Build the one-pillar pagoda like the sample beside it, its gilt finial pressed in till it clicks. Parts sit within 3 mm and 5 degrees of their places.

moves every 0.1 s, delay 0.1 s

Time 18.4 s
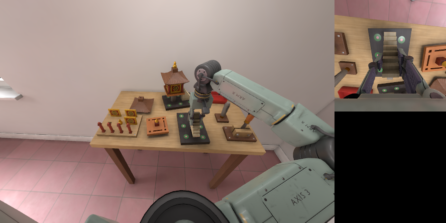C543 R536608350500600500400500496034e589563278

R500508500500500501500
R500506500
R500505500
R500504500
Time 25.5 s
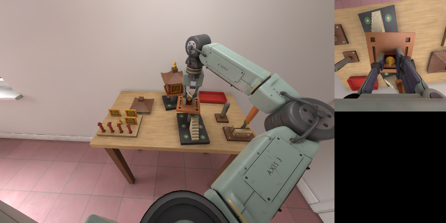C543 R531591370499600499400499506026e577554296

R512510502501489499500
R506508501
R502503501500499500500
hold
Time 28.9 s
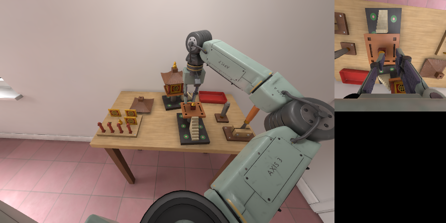C543 R523588368500600500400500497028e575552298

R443511485
R443512485500502500500
R441513485499502500500
R440514485499502501500
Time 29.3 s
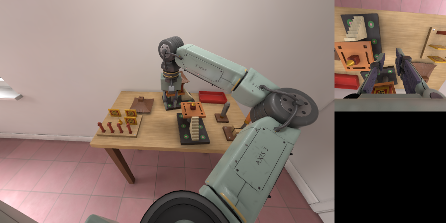C543 R497593361501600500400501500028e567551307

R442514486500502501500
R441514485500502501500
R441514485500502500500
R443514486e463497523
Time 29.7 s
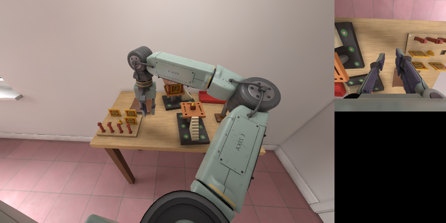C543 R475599355501600500400501502028e557550315

R450514487500501501500e465497519
R458512489500502501500
R468509492
R479507496
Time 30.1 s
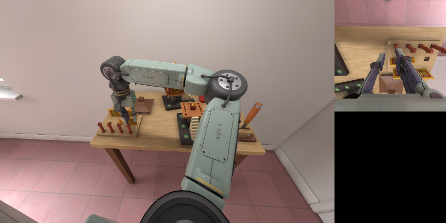C543 R454605350501600500400501505028e541549324

R490504498
hold
hold
hold
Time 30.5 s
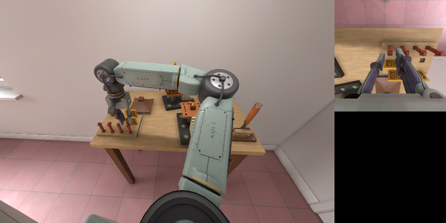C543 R450606349500600500400500505028e537549326

R500509500
R500517500
R500519500
R500517500
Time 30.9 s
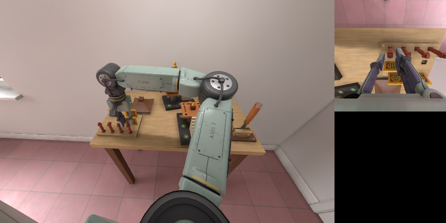C543 R450612349500600500400500505028e538552327

R500510500
R500503500
R500500500
R500500500500500501485
hold
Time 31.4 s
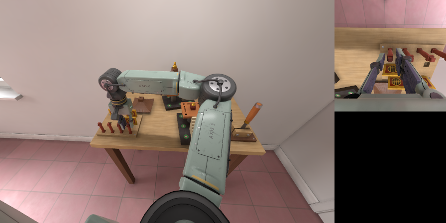C543 R450614349500600500400500505028e538553327

hold
hold
hold
hold
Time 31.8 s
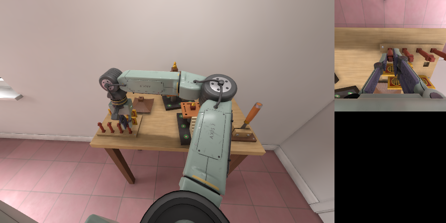C543 R450614349499600500400499505015e538554327

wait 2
R500491500
R502481501500501499500
R510475504500505499500
R520474507500509500500
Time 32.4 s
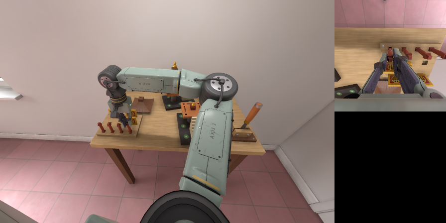C543 R451609349500600500400500506015e539550326

R534474513500515501500
R545477516500520500500
R551480518500523500500
R552482519500524500500
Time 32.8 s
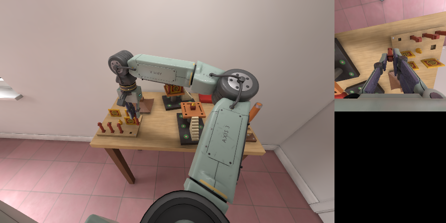C543 R464599354499600500404499527015e548546320

R555483520500525499500
R554484520500525499500
R555484521500525499500
R554484520500524500500
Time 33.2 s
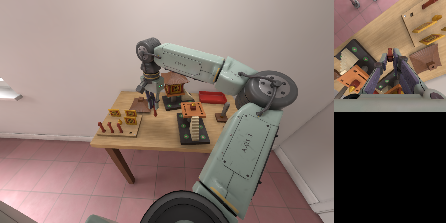C543 R488592363499600500420499560015e560543310

R554485520500524500500
R555485520500525499500
R555485519500524499500
R554486519500524499500e505492488
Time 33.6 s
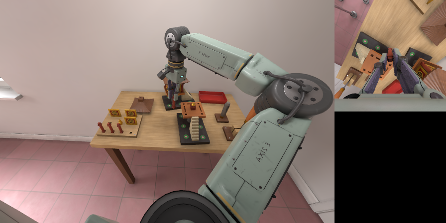C543 R512585372499600500448500585015e567541302

R553489518500524499500e503493491
R550493516500523500500e503497493
R542500512500519500500
R533507508500514499500
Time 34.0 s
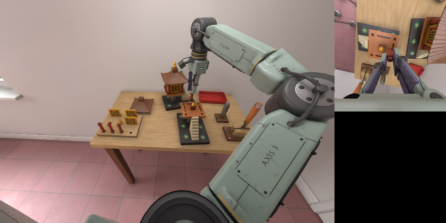C543 R535580379499600500481500598015e569539298

R519513505501509499500
R507515502
R502510501500501499500
R501504500500500499500
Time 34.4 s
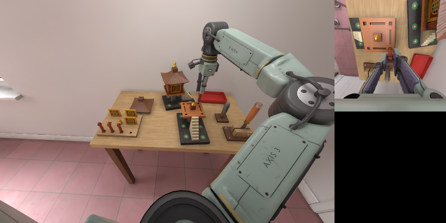C543 R545585381499600500496500600015e571541297

hold
hold
R499502500501500501500
R499504501502500501500
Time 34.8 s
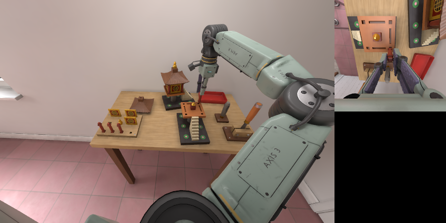C543 R545585382500600500496500600015e571541296

R500504501
R500503500
R500504499
R500504500
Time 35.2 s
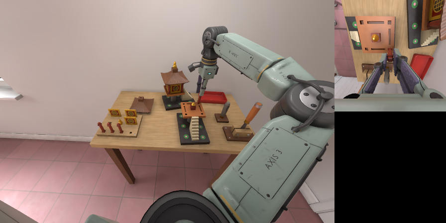C543 R545587382499600502496498600015e572542296

R500505500
R500505500
R500503500
hold
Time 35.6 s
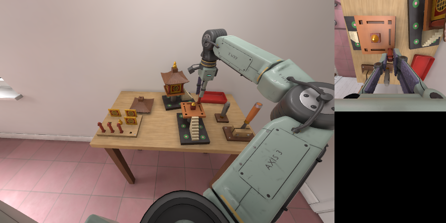C543 R545589382499600502496498600015e573543296

hold
R500500500500500500511
hold
hold
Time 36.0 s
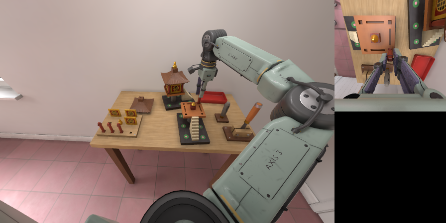C543 R545589382499600502496498600022e573543296

hold
hold
hold
hold
hold
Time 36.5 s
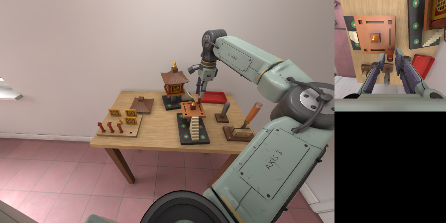C543 R545589382499600502496498600026e573543296

R500490500499500500500
R499480500498500499500
R491478497
R481483494499500500503
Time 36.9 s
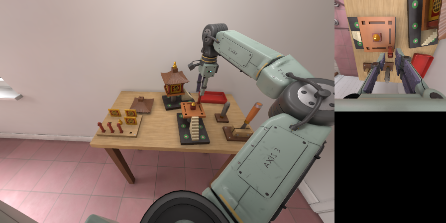C543 R544584381500600500496500600026e571541297

R468492491500501500503e497498503
R456501487500501500503e499506506
R448509484500501500500
R443513483
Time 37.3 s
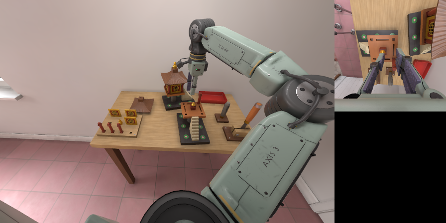C543 R528582377500600500497500600029e569540298

R441514483500501500500e490503514
R439515482499502501500e488512521
R441515483499502501500e485510522
R440516482
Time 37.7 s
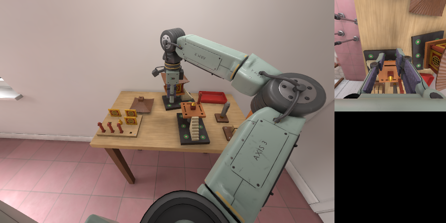C543 R499589368500600500500500600029e563543306

R440515482500501501500
R441515483500502501500e474511526
R441515483e471515528
R440516482500501500500e465508526
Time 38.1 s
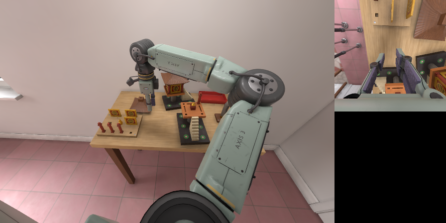C543 R476595361500600500502500600029e555544314

R442516483500502500500
R443516483
R449515485500501501500
R456513487500501501500
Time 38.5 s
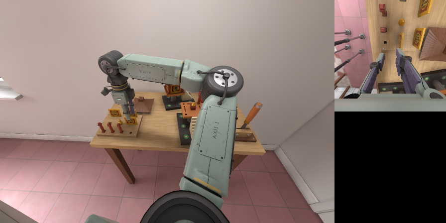C543 R448603353501600500504500600029e534547326

R468510491
R479508494
R490504497
R497501499
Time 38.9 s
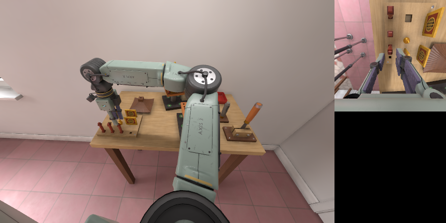C543 R438606350500600500505500600029e526547329

hold
hold
R501508501
R500517500
R500520500500501500500
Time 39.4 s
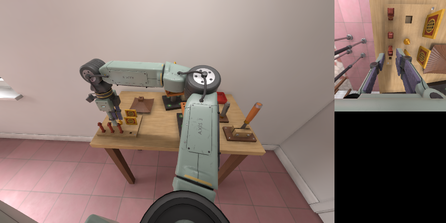C543 R438607350500600500505500600029e526548329

R500517500
R500510500
R500503500
hold
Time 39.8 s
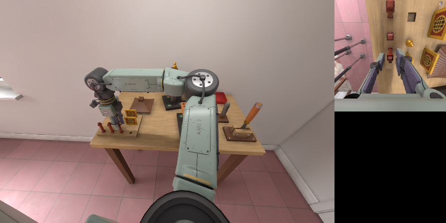C543 R438614350500600500505500600029e526551330

R500499500500500500483
R500500500
hold
hold
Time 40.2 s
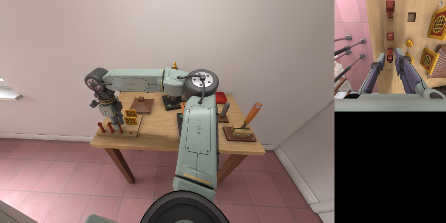C543 R438614350500600500505500600019e526551330

hold
hold
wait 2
R500490500
R503479500
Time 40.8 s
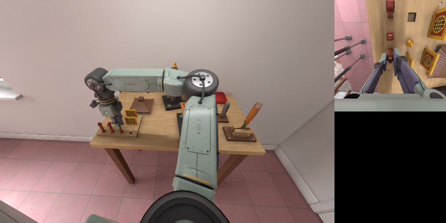C543 R438613350500600500505500600015e526550330

R513474501
R525474503500499500500
R540477505
R552479506500499500500
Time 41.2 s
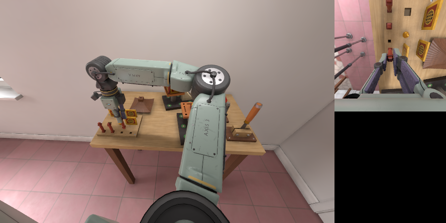C543 R448602351500600500505500600015e535546325

R558481505500498500500
R560483506
R561485506499498499500
R561486506
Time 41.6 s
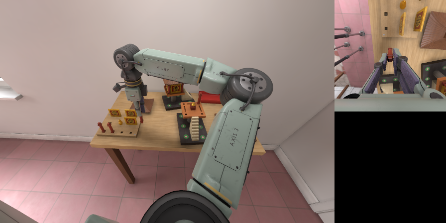C543 R471595353499600501502499600015e551545317

R561485507500499500500
R563485507500499500500
R562485506500498499500
R561486506
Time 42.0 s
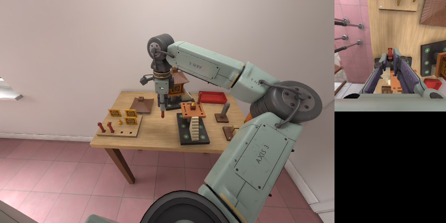C543 R502587356499600501500499600015e571547301

R560486507499498499500
R560487507
R559488506500499499500
R558491506500499499500e512493474
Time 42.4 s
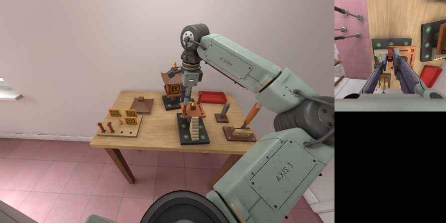C543 R525582359499600500498500600015e578548292

R548498505500498499500e508491478
R537504504
R522512503
R510516502
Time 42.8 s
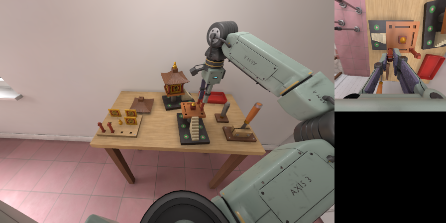C543 R545582360500600500496500600015e582547283

R502510500
hold
R500500500
hold
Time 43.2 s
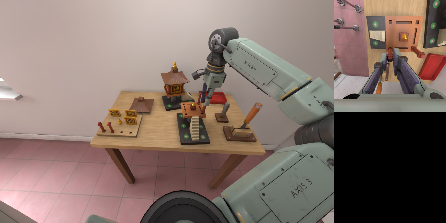C543 R546585361500600500496500600015e584550283

hold
R500502500
R500504500
R500505500
R500504500
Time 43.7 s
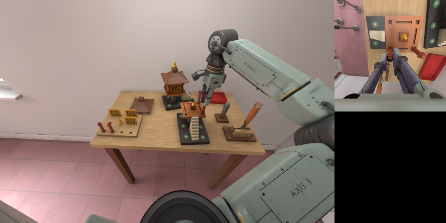C543 R546587361500600500496500600015e584550283

R500503500
R500504500
R500505500
R500505500
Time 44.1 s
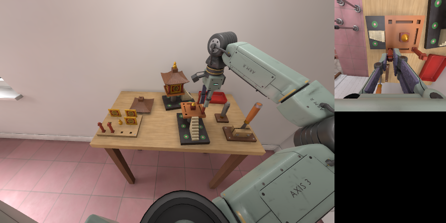C543 R546589361500600500496500600015e584551282

hold
R500501500
hold
hold
R500500500500500500511
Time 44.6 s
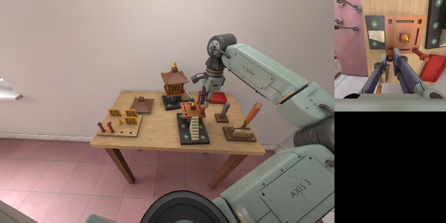C543 R546589361500600500496500600015e584551282

hold
hold
hold
hold
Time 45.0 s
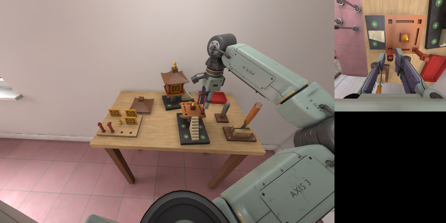C543 R546589361500600500496500600026e584551282

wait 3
R500490500
R498481500
R491478499
R483482498500500500503
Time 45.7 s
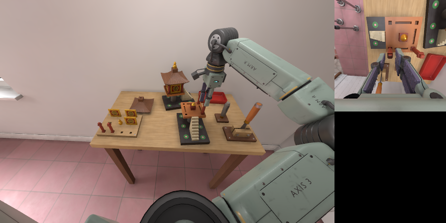C543 R545584361500600500496500600026e583549283

R470490498500501500500
R456499497
R447507496500501500500
R441511495
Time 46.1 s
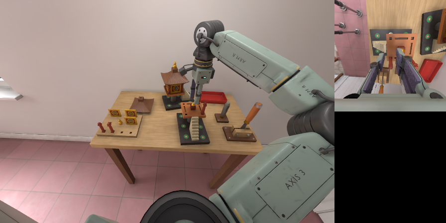C543 R527582359500600500497500600029e578545289

R439513495500502501500
R441513495
R439514495500501501500
R440514495500501500500
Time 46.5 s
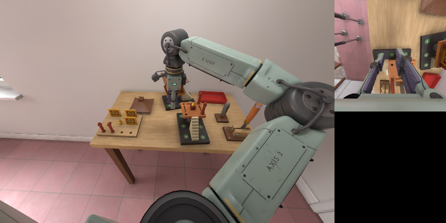C543 R503587357500600500499500600029e572543297

R440513495500502500500e470505534
R440513495e468511535
R441514495500501501500e464506531
R440514495500502501500e460502528
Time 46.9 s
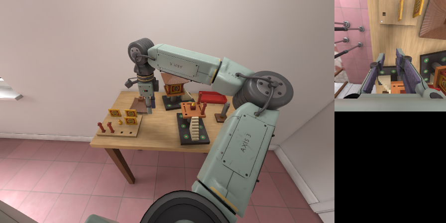C543 R477593355501600500501500600029e558544312

R440514495
R439515495
R441514495501501501500
R443513495501502501500
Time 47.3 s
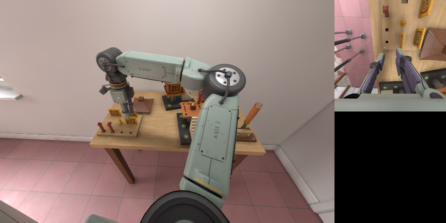C543 R447600352500600500503500600029e533545326

R449513496
R456513497500501501500
R468510498
R479507499
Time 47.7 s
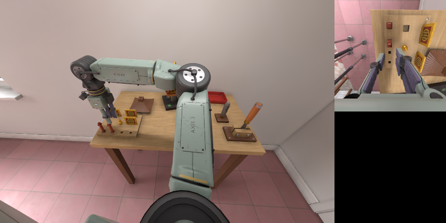C543 R429605350500600500505500600029e519547330

R490503500
hold
hold
hold
